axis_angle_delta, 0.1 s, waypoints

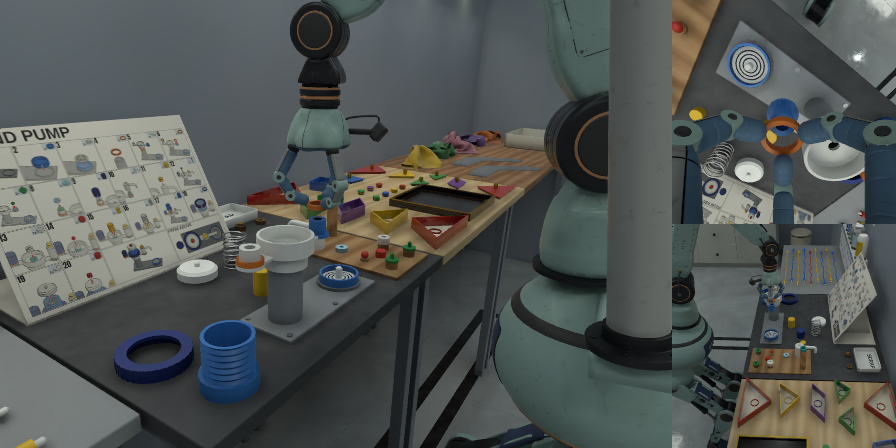R 326 104 169, -1 -1 -100, -8 100 -1, 30, tips 0 -25 133, 20 10 132, -20 11 133. Base. Camera -79 701 376, 50 -81 -31, -84 -54 4

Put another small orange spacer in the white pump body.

position: 0.0 0.0 -0.6; rotation: 0.11 -0.89 0.45 0.3; gripper: 1.7; thumb: 0.0 0.3 -0.2; index: -0.4 -0.2 -0.2; middle: 0.4 -0.4 -0.2
base: 0.0 0.0 0.0
